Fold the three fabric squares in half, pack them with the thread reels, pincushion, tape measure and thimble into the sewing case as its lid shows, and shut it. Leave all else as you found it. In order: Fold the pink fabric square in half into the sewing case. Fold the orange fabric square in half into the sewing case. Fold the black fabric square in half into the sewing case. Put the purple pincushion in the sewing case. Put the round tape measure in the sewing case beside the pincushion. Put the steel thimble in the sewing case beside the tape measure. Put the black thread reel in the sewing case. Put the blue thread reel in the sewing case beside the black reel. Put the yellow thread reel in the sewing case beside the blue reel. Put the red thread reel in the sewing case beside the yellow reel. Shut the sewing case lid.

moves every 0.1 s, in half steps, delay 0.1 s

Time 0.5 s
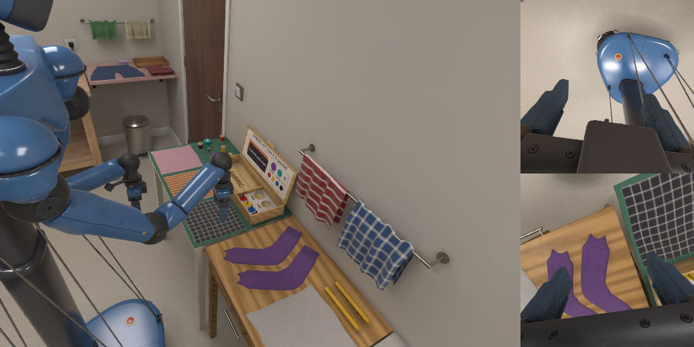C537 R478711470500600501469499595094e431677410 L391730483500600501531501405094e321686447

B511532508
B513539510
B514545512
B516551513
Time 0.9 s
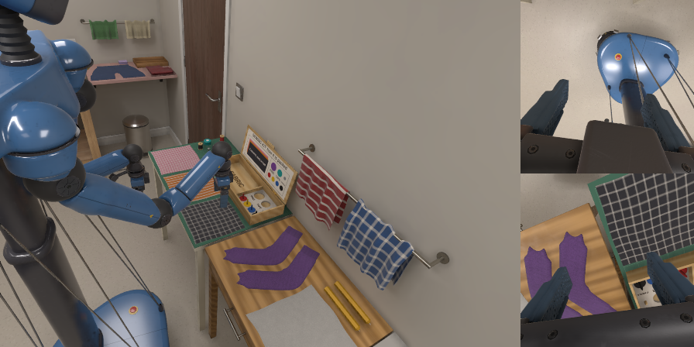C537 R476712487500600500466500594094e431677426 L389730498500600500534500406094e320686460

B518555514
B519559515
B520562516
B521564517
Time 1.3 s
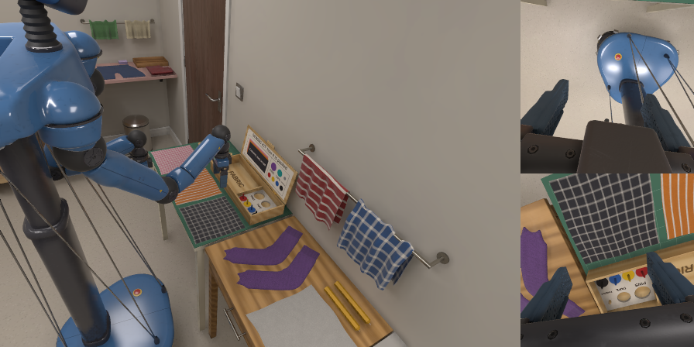C537 R472712522500600500462500592094e429677455 L384730529500600500538500408094e318686484

B521565517
B521565516
B520564516
B520562516
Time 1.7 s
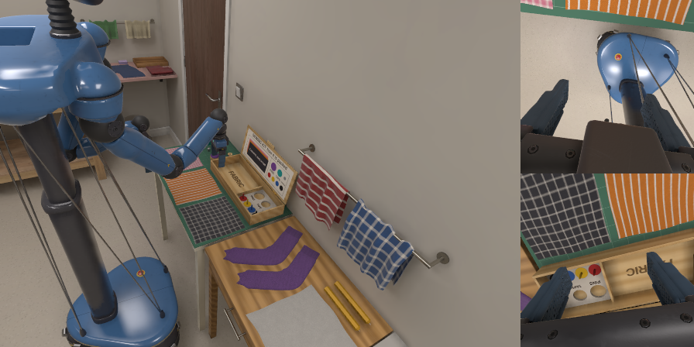C537 R466712554500600500458500591094e426677489 L379730557500600500542500409094e314686513

B519559516
B518556515
B516551513
B515545511
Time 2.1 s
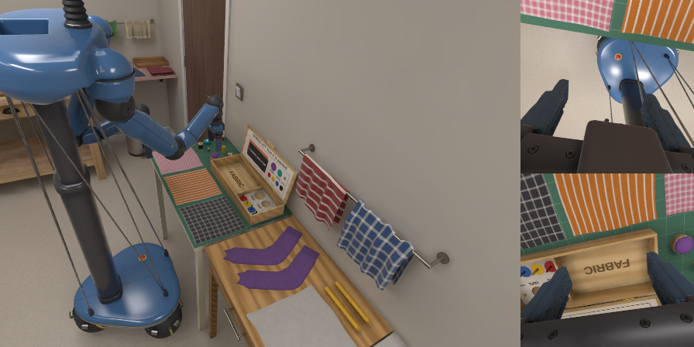C537 R459712588500600500453500588094e422677521 L371730586500600500547500412094e308686538

B513539510
B511532509
B508525507
B506517504
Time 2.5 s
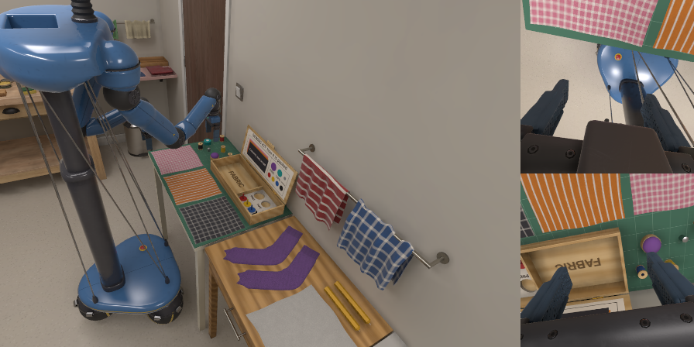C537 R452712612500600500450500587094e418677542 L364731607500600500550500413094e304686556

B503509502
hold
R501498494
hold
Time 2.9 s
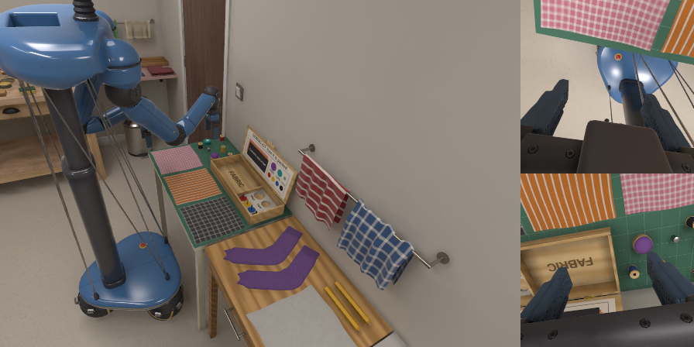C537 R451712616500600500450500586094e417677547 L363731611500600500550500414094e303686560

hold
hold
hold
R494506503500494500500 L503504508500506500500 B500500500
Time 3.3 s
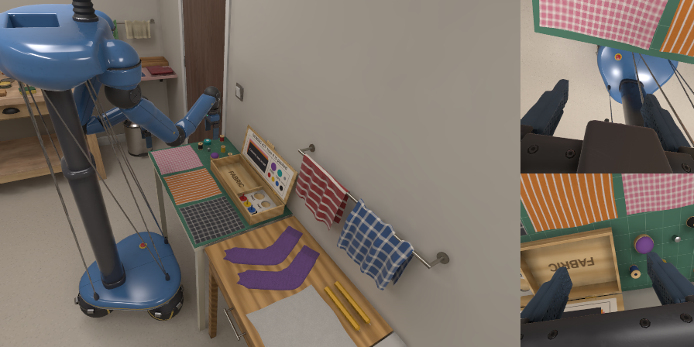C537 R451712615500600500450500586094e417677547 L364730610500600500550500414094e303686560

R488510499500488500496 L505506512500512500496
R480516498500482500500 L509508515500518500500
R476522500500476500494 L512510521500524500494
R472526502500472500500 L512514527500528500500
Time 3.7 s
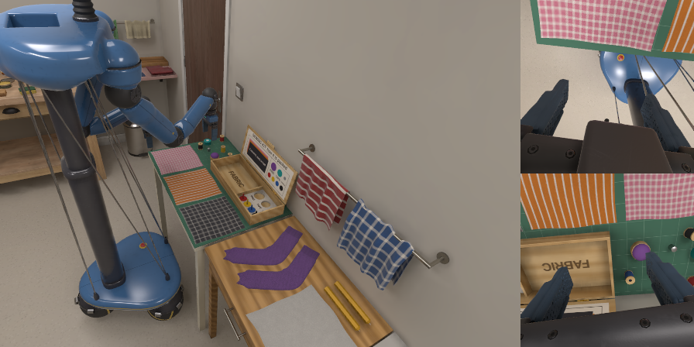C537 R449714615500600500442500582092e416678546 L365732612500600500543500410094e306687560

R470528505500472500497 L513516529500528500497
R468528505500472500500 L515516529500530500500
R468528503500470500497 L515514529500530500497
R470526501500470500500 L515514529502530500500
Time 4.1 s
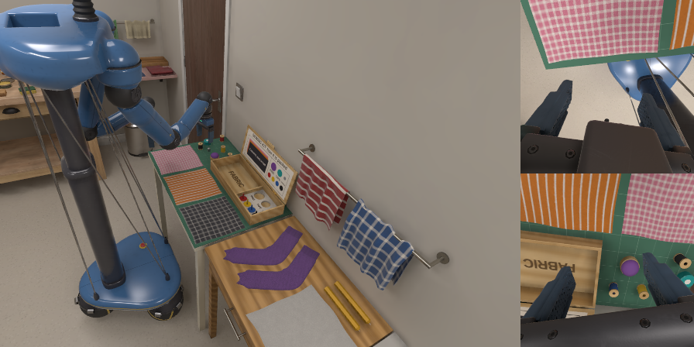C537 R441721616500600500424500565082e412681544 L368736619500600500519500402082e312690563

R470526501500472500497 L512514527502530500497
R470528501500470500500 L513514529500528500500
R468528503500470500500 L515514529500528500497
R468528505500472500500 L515516529500530500500
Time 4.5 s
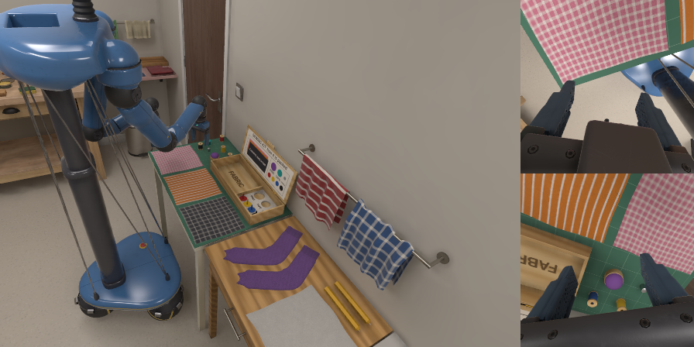C537 R434727616500600500411500546079e409683542 L371739626500600500496500400076e318693567

R470528503500472500495 L515516529500530500500
R470526503500470500500 L513514529500530500500
R470526503500470502497 L513514529500530500495
R468528503500470502500 L515514529500530500500
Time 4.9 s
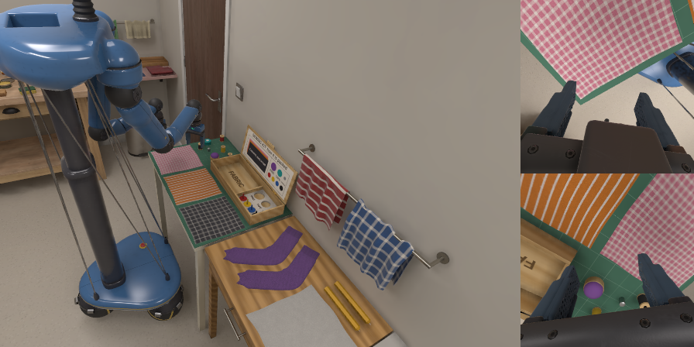C537 R428733617500600500403500525071e405684541 L374743632500600500473499404072e323695571

R468528503500470500497 L515514529502528500497
R468526503500472500500 L515514529502528498500
R470526501500472500497 L513514529500530498497
R470528503500470500500 L512516527500530500500
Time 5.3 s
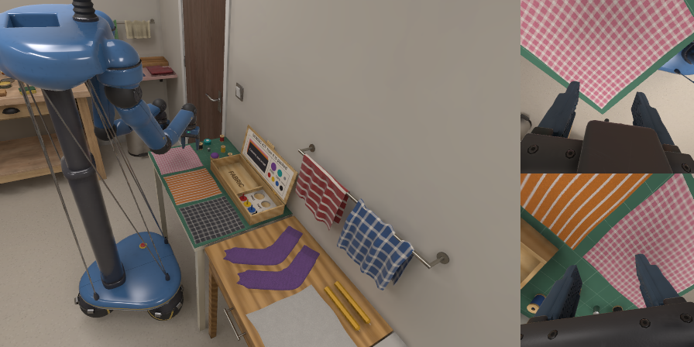C537 R421739618500600500400500502065e403685540 L377746639500600500452500412065e328696576

R470528503500470500500 L515514529500530500497
R470526503502472500500 L515514529500530500500
R468526503500472500495 L515514529502530500500
R468526503500470500500 L513514529502528500500
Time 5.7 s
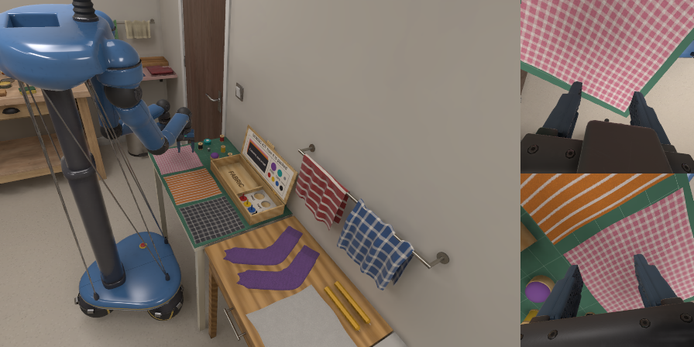C537 R414746618500600500402500480060e400686540 L381749645500600500432500426062e332697581

R470526503500470500497 L513514529500528500495
R472526502500472500500 L512514527500528500500
R474524502500476500500 L512514523500526500500
R478518502500480502500 L510510519500520500500
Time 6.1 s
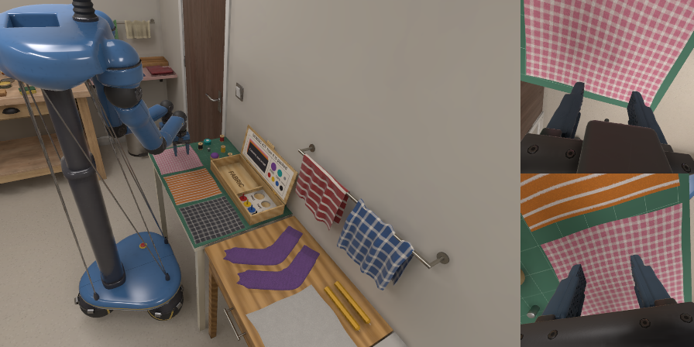C537 R407752619500600499409500458057e397686540 L383753652500600500418500443057e336698587

R486512501500486502500 L507506513500514500500
R492506501502492500500 L505502508
hold
R500498498500500500500
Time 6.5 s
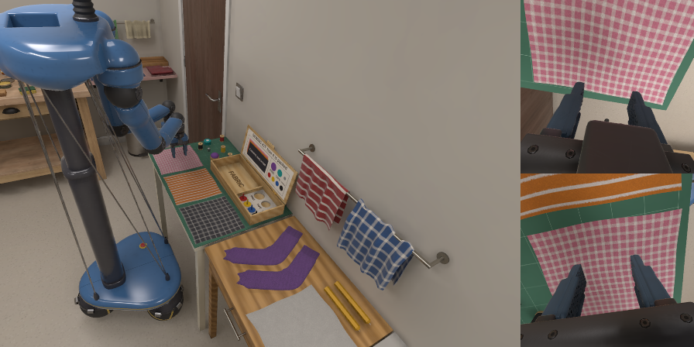C537 R404754619500600500413500450057e396686540 L385754654500600499413500450057e338698590

hold
R500500500
R500508500 L500508500
R500516500 L502518500
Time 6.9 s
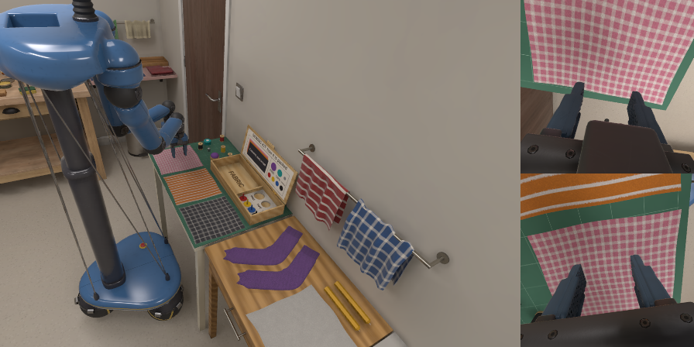C537 R405754619500600500413500450057e396686540 L385754654500600500413500450057e338698590

R502526500 L502528498500502500500
R502536500 L502534498
R502540500 L504538500
R502538500 L504540500
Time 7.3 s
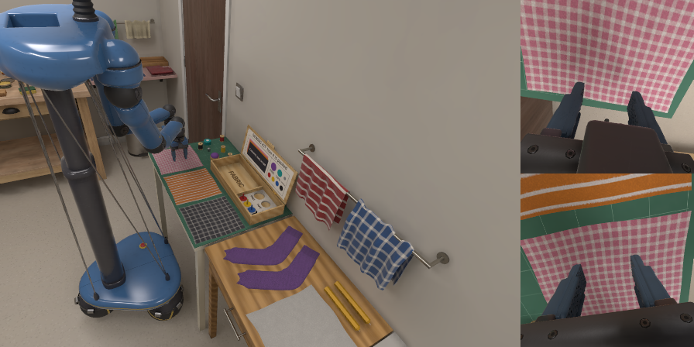C537 R405760619500600500413500450057e397685541 L385760654500600499413500451057e338698590

R502538498 L504540500
R502538498 L504536500
R502530500 L502528500
R502520500 L500520500502500498500
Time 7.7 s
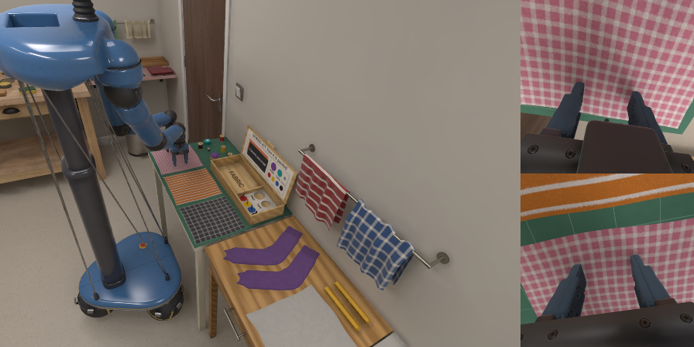C537 R405770619500600500413500450057e397683544 L386770654500600499413500451057e339698591

L500510500
hold
hold
R500500500
hold
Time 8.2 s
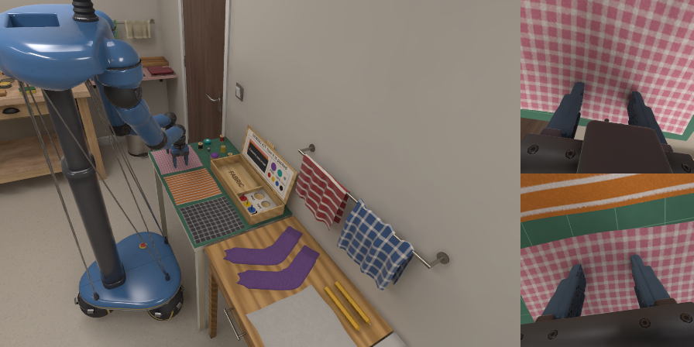C537 R406772619500600500413500450057e397683545 L386772654501600500413501451057e339698591

hold
R500502500 L500502500
R500504500 L500504500
R500504500
hold
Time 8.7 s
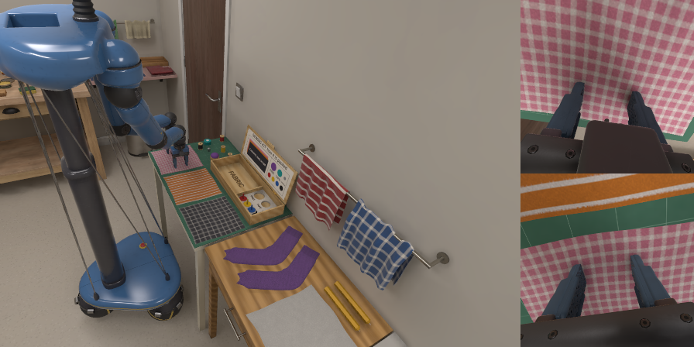C537 R406772619500600500413500450057e397682546 L386772654501600500413501451057e339698591

L500500500
R500500500500502500497
R500500500500502500496
R500500500500500500508
R500500500500500500490
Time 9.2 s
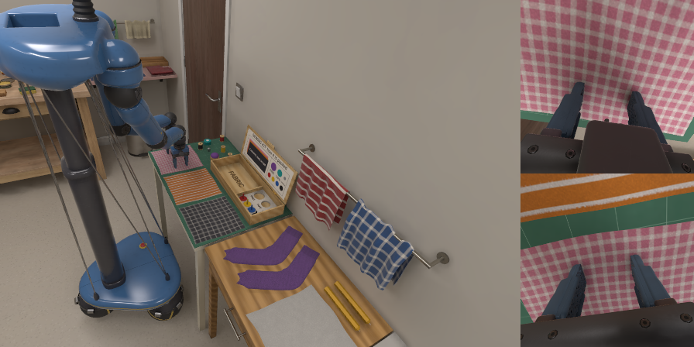C537 R406772619500600500413500451056e397682546 L386772654501600500413501451057e339698591

R500502498500500500503 L500502500
R500504498 L500504500
hold
R500504500
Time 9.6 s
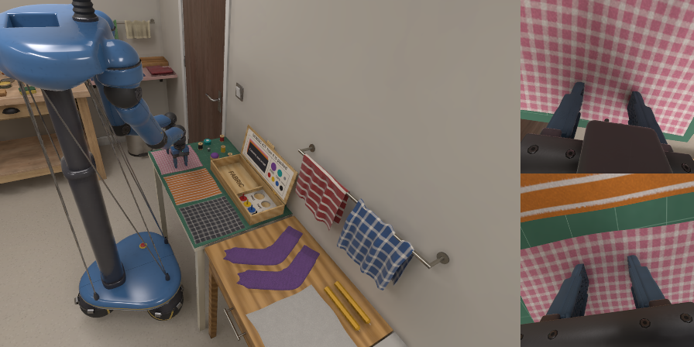C537 R406772619500600500413500451055e397682546 L386773654500600500413501451057e340698591

L500504500500500500500
hold
L500504500500500500497
L500504500500500500508
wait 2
R500504498500500500490 L500504500500500500490
R500504498500500500490 L500504500500500500490
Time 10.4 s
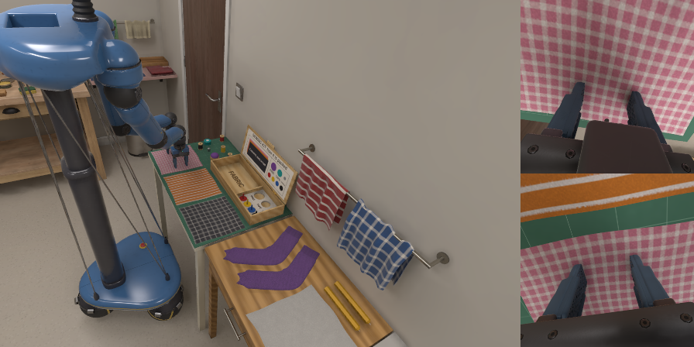C537 R406772619500600500413500451056e397682546 L386773654500600500413500451056e340698591

R498504498498500500490 L500504500500500500490
hold
L500504498500500498503
R500504500500500500504
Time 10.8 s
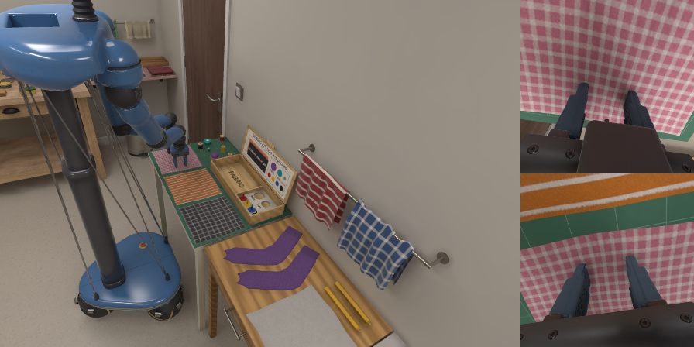C537 R406772619500600500413500451046e397682546 L386773654500600500413500451047e340698591

R500504500500500500496 L500504500500500500496
R500504498500500500490 L500504500500500500495
R500504498500500500490
R500504498500500500490
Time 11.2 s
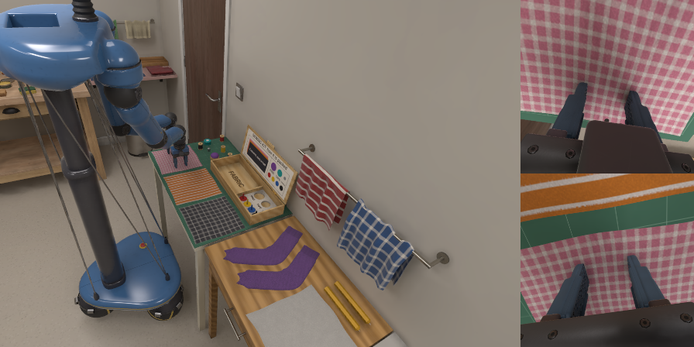C537 R406772619500600500413500451050e397682546 L386773654500600500413500451046e340698591

hold
R500504500498500500504
R502504500498500500496 L500504500500500500490
R500504498500500500490 L500504500500500500490
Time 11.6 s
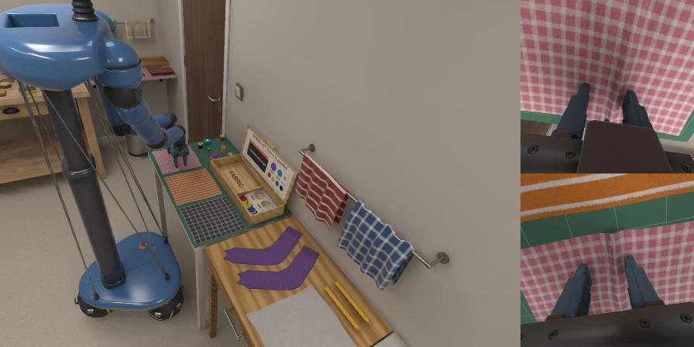C537 R405772619500600500413500451044e397682547 L386773654500600500413500451044e340698591

R500504498500500500490 L500504500500500500490
R500504498500500500490
hold
R500504498500500500504 L500504500500500500503
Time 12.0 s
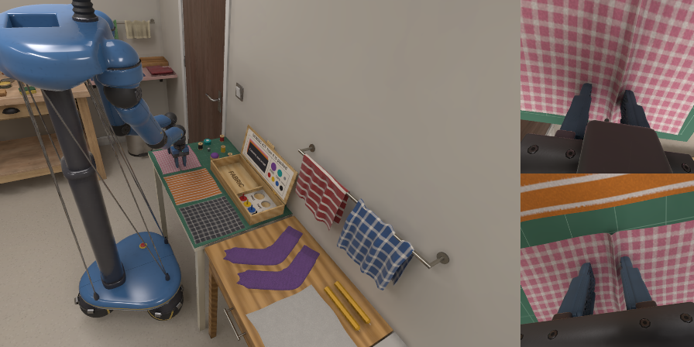C537 R405772619500600500413500451034e397682546 L386773654500600500413500451035e340698591

R502504500498500500497 L500504500500500500496
hold
R500504498
hold
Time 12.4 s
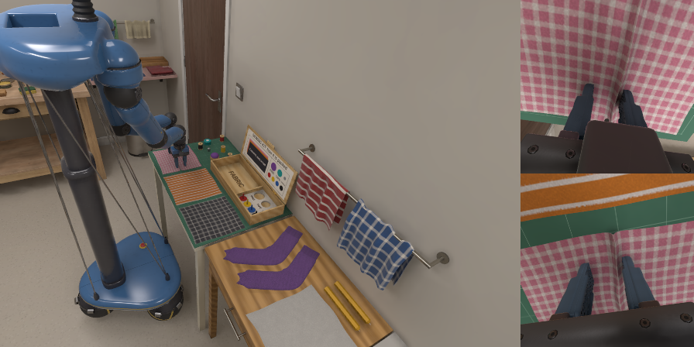C537 R405772619500600499413500451038e397682547 L386773654500600500413500451037e340698591

R500504498500500500490
hold
R500504498500500500503
R500504498500500500496 L500504500500500500490
